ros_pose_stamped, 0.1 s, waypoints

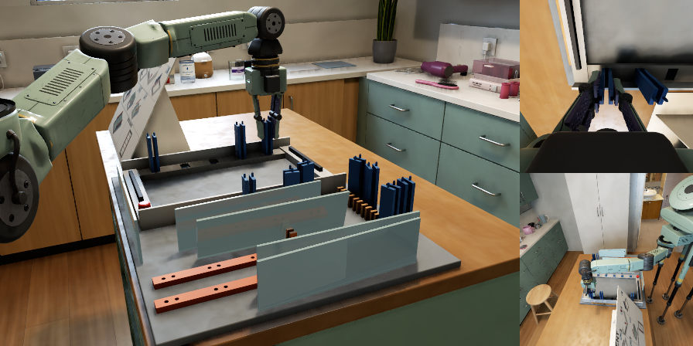R 868 187 84, 1 0 -100, -94 34 0, 19. Base. Camera 149 -623 405, 60 71 -37, 75 -66 -3
pose: {position: {x: 0.8680, y: 0.1867, z: 0.0835}, orientation: {x: -0.575, y: 0.818, z: -0.001, w: 0.003}}
gripper: {position: 0.0185}
base: {forward: 0.0000, left: 0.0000, turn_left: 0.000}

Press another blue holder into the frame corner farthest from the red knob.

pose: {position: {x: 0.8679, y: 0.1869, z: 0.0836}, orientation: {x: -0.575, y: 0.818, z: -0.001, w: -0.001}}
gripper: {position: 0.0280}
base: {forward: -0.0005, left: -0.0004, turn_left: 0.000}
